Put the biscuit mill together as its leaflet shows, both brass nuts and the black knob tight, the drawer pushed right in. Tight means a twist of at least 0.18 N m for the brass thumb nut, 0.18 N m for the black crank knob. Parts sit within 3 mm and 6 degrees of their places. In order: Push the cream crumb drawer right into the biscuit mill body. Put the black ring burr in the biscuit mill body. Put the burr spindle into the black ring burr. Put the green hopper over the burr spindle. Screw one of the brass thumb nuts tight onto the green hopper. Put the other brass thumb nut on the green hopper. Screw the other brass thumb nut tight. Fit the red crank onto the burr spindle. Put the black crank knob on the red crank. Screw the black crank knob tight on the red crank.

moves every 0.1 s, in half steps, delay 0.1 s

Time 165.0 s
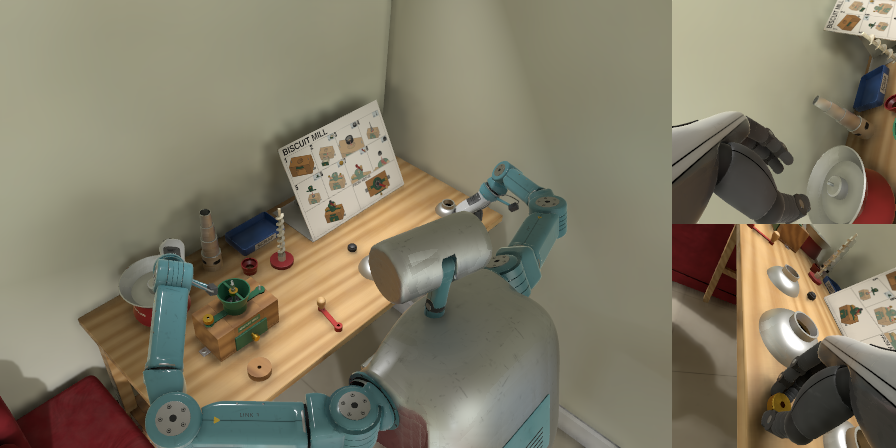C541 R605817611501600500401501488018t515529624i521561625m504564625e638751551 L412753500468590531512536407037t515479624i521427625m504427625e438740395

R500466500
R500452500
R500454500
R499466498
R500480500
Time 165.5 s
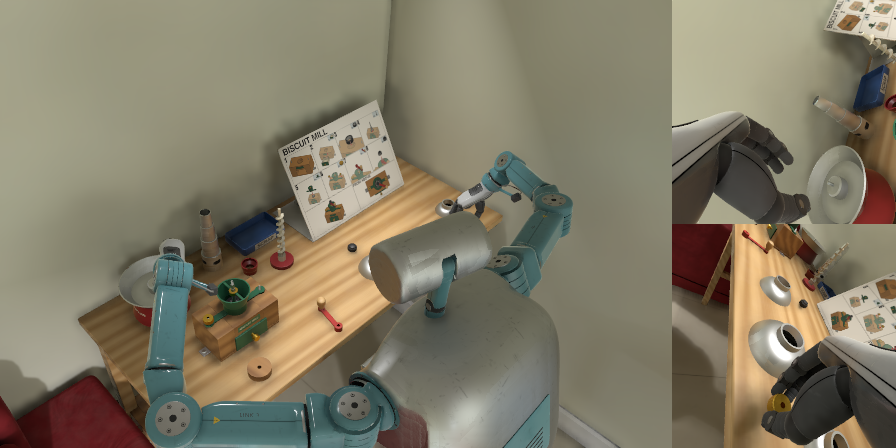C541 R605808611501600500401501488018t515529624i521561625m504563625e640748550 L412753500468590531512536407037t515479624i521427625m504427625e438739395

hold
hold
hold
R490494498
R478488498
R460476496
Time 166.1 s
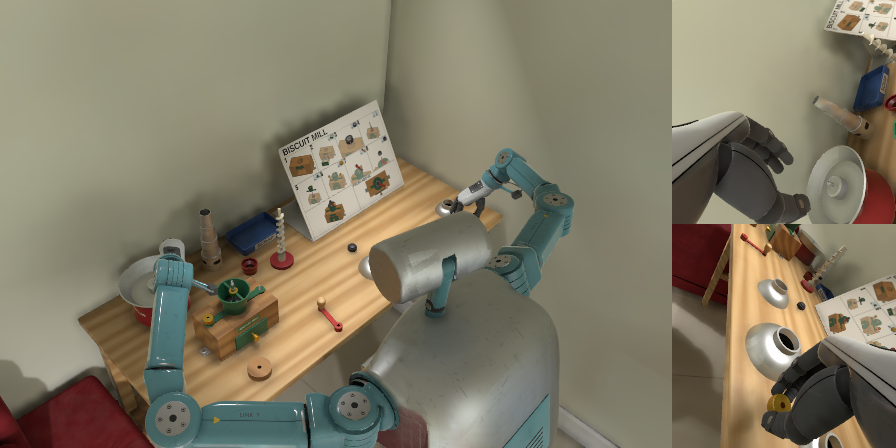C541 R604805611501600500401501488018t515529624i521561625m504563625e641747550 L412753500468590531512536407037t515479624i521427625m504427625e438740395

R443466494500502500500
R425458490500504500500
R411452486501504502500
R404452481501504502500
R400452478501506502500
